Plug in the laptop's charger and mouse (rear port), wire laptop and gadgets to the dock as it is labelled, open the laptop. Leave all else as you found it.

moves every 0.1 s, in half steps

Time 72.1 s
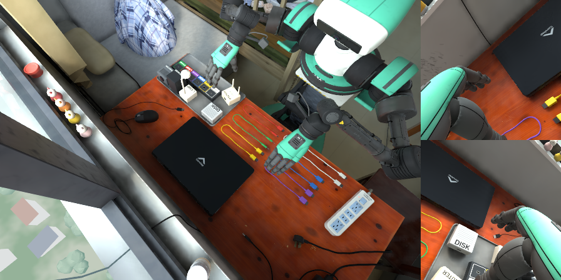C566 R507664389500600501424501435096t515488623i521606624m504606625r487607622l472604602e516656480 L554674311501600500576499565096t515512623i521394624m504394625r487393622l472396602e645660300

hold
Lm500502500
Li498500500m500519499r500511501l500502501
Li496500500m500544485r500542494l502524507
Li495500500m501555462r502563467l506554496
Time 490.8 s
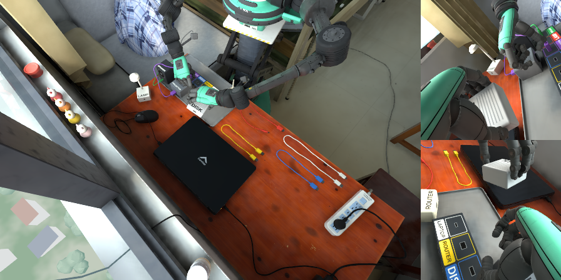C566 R473700413538593501503500400020t517523606i517571608m506544575r490541566l479539559e437680516 L484687376469594512580533451069t516491625i521407625m504406625r488406621l472411609e590624385

L494498500487534488500
L496500501487534488500
L495500503489534488500
L495500503489534488500
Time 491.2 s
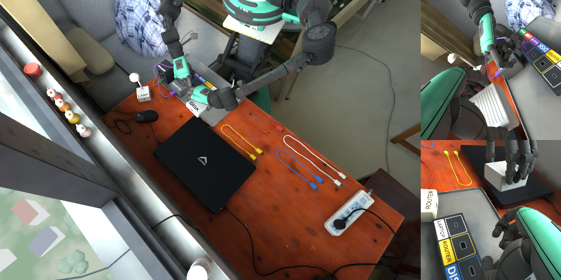C566 R473700413538593501503500400020t517523606i517571608m506544575r490541566l479539559e437680516 L484687376480597511567521429069t516491625i521407625m504406625r488406621l472411609e578623386

L493500502489534488500
L493500502487534488500
L494500505488534486500
L495500503488534486500
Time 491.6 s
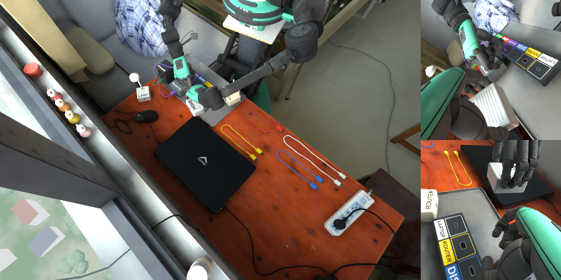C566 R473700413538593501503500400020t517523606i517571608m506544575r490541566l479539559e437680516 L483688376490599507551511415069t516491625i521407625m504406625r488406621l472411609e565623388

L495500503490532486500
L495500503491526489500
L497500503494518492500
L499498502497510495500
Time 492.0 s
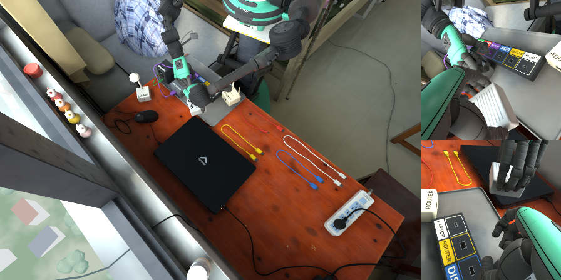C566 R473700413538593501503500400020t517523606i517571608m506544575r490541566l479539559e437680516 L482688376500600501532501405069t516491625i521407625m504406625r488406621l472411609e555624393

L500498500
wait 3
Lt504441476
hold
R501500503
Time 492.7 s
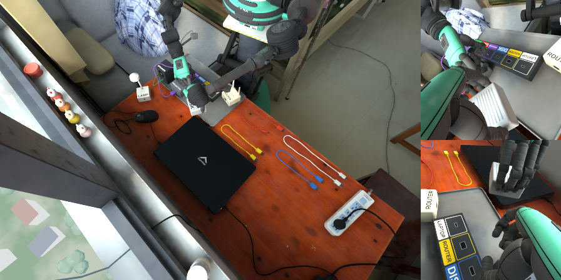C566 R473700413538593501503500400020t517523606i517571608m506544575r490541566l479539559e437680516 L482688376501600501529500404069t516491625i521407625m504406625r488406621l472411609e553624393

hold
hold
hold
B500502500
B502506500
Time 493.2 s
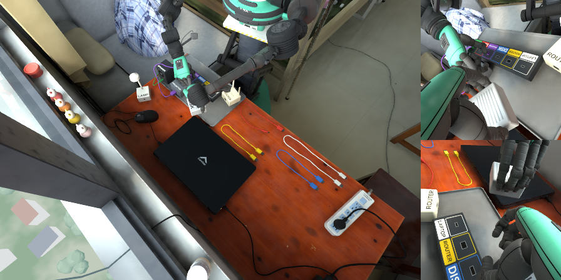C566 R474700413538593501503499400020t517523606i517571608m506544575r490541566l479539559e437680516 L482688376501600501529500404069t516491625i521407625m504406625r488406621l472411609e554624393

R500498500 B504513500
L503498499499500502500 B506520501
R503500497 B507527501
B509533501
